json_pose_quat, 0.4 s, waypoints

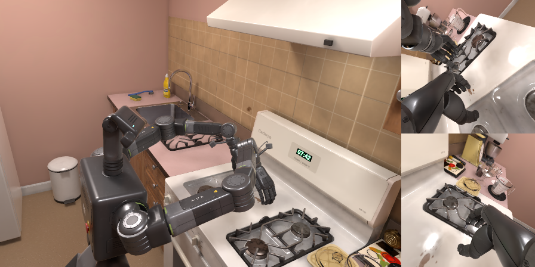R 610 -136 1029, 21 10 -97, 3 -100 -9, 56, tips 15 11 124, 21 82 126, 4 83 125, -12 83 121, -28 84 109. L 601 33 1029, 21 10 -97, -2 99 10, 57, tips 15 -11 125, 21 -82 126, 4 -83 125, -12 -83 122, -28 -85 109. Base. Camera -138 -857 1756, 45 79 -42, 88 -48 5
{"right": {"position": [0.610, -0.136, 1.029], "rotation": [0.048, -0.993, -0.009, -0.105], "gripper": 0.056, "thumb": [0.015, 0.011, 0.124], "index": [0.021, 0.082, 0.126], "middle": [0.004, 0.083, 0.125], "ring": [-0.012, 0.083, 0.121], "little": [-0.028, 0.084, 0.109]}, "left": {"position": [0.601, 0.033, 1.029], "rotation": [0.106, -0.006, 0.993, 0.050], "gripper": 0.057, "thumb": [0.015, -0.011, 0.125], "index": [0.021, -0.082, 0.126], "middle": [0.004, -0.083, 0.125], "ring": [-0.012, -0.083, 0.122], "little": [-0.028, -0.085, 0.109]}, "base": [0.000, 0.000, 0.000]}

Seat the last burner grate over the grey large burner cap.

{"right": {"position": [0.610, -0.133, 1.030], "rotation": [0.046, -0.993, -0.009, -0.106], "gripper": 0.057, "index": [0.020, 0.083, 0.126]}, "left": {"position": [0.600, 0.037, 1.029], "rotation": [0.106, -0.007, 0.993, 0.049], "thumb": [0.015, -0.011, 0.124], "index": [0.021, -0.083, 0.125]}, "base": [0.003, 0.111, 0.001]}
